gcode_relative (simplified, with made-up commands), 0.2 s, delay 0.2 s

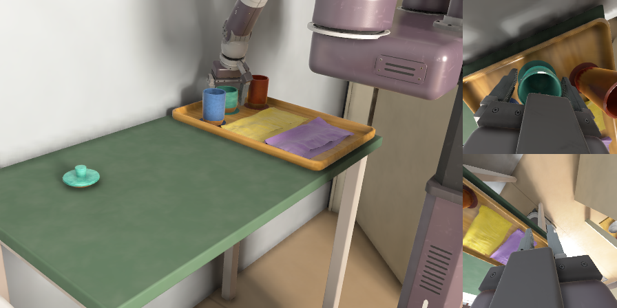R 304 -373 171, 0 0 -100, -60 -80 0, 30. L 564 -136 33, 24 -16 -96, -54 -84 0, 88. Base. Camera -287 925 480, 55 -72 -41, -77 -63 6

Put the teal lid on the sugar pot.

T2 G91 G1 X-7.5 Y8.9 Z31.0 A0.0 B0.0 C0.2 S88.5
